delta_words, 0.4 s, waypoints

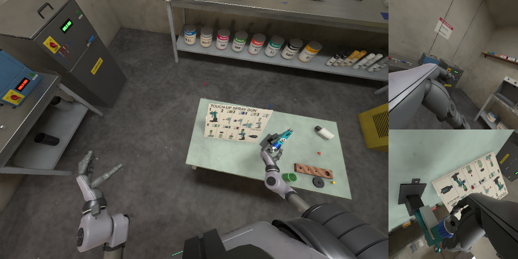R 478 760 178, 71 1 70, -61 50 61, 34, tips 15 13 124, 23 80 126, 5 44 74, -11 40 66, -27 38 59. L -341 507 68, 25 36 90, 91 22 -34, 96, tips 15 12 123, 26 -105 124, 5 -106 125, -16 -106 122, -40 -102 103. Base. Head -18 69. Camera 958, 0 93 36, 100 0 0

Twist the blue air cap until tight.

R down 1 away 2 tipnear 21 tipright 20 open 1t500500500i500500500m500500501r500500500l500500499 L right 0 B500500500 E500500
